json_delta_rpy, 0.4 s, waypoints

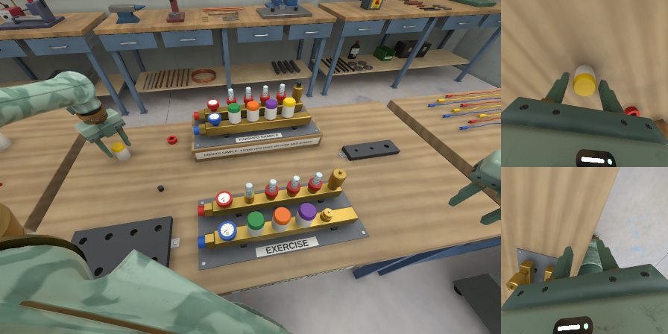R 487 -314 1023, 0 0 -100, -42 -91 0, 45. L 381 636 922, 0 0 -100, 98 -20 0, 56. Base. Head 24 50. Camera 134 31 1379, 59 26 -77, 40 -92 0

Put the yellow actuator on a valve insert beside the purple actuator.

{"right": {"position": {"x": -0.1, "y": -0.1, "z": 0.0}}, "left": {"position": {"x": 0.2, "y": 0.0, "z": -0.4}, "rotation": {"roll": 0.0, "pitch": -0.1, "yaw": 0.0}, "grip": 0.28}, "base": {"forward": 0.1, "left": 0.0, "turn_left": 0.0}}
